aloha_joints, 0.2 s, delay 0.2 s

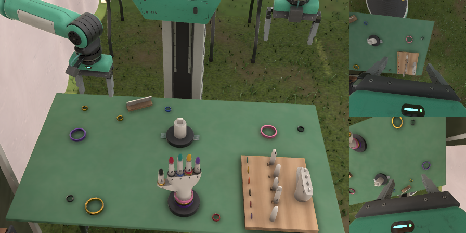R joints 94 43 -91 111 -87 90 -111, 534 -168 282, 0 0 -100, 0 -100 0, 77. L joints 123 78 -95 130 -67 106 -126, 380 361 417, 0 0 -100, 0 100 0, 110. Torso joints 667. Base. Camera 1388 207 1094, -69 -12 -71, -16 99 -1
[2.139, 1.369, -1.666, 2.268, -1.177, 1.843, -2.193, 1.00, 1.642, 0.743, -1.591, 1.943, -1.513, 1.577, -1.941, 0.70, 0.667, 0.000, 0.000, 0.000]

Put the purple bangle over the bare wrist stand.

[2.138, 1.368, -1.667, 2.268, -1.180, 1.843, -2.192, 1.00, 1.526, 0.882, -1.669, 2.026, -1.651, 1.459, -1.991, 0.70, 0.667, 0.000, 0.000, 0.000]
